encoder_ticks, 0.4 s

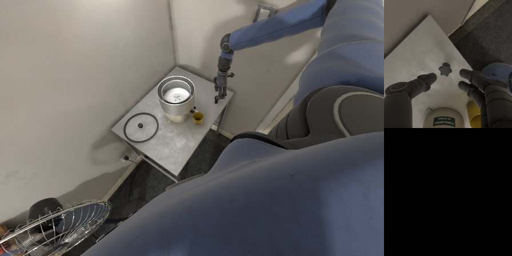R joints 91 67 -126 97 -55 -4 -43, 630 -596 118, 0 0 -100, -94 33 0, 49, tips 0 -37 176, 15 35 178, -15 35 178. Torso joints 875. Base. Camera 111 -45 937, 41 -26 -88, -54 -84 0
3082,2815,616,3152,1418,2002,1564,49,0,-37,176,15,35,178,-15,35,178,875,0,0,2048

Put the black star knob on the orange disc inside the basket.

3075,2817,627,3148,1413,2003,1531,50,0,-37,176,15,35,178,-15,35,178,872,0,0,2048
